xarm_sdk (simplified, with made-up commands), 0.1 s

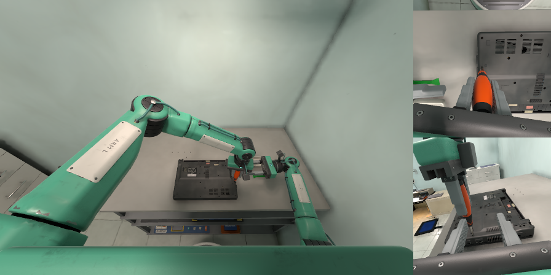R 525 -229 119, 0 99 -12, 100 0 0, 50. L 486 -155 123, 0 0 -100, 18 98 0, 26. Base. Head 0 46. Camera 135 -2 760, 69 0 -72, 0 -100 0
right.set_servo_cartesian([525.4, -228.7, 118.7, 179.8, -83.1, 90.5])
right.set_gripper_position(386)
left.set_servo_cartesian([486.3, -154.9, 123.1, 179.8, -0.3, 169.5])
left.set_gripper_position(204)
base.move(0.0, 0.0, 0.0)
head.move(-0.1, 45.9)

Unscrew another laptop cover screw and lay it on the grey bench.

right.set_servo_cartesian([525.7, -228.8, 118.2, 180.0, -83.1, 90.2])
left.set_servo_cartesian([486.4, -155.8, 118.0, 180.2, 0.1, 200.0])
left.set_gripper_position(0)
base.move(-0.1, -0.2, 0.0)
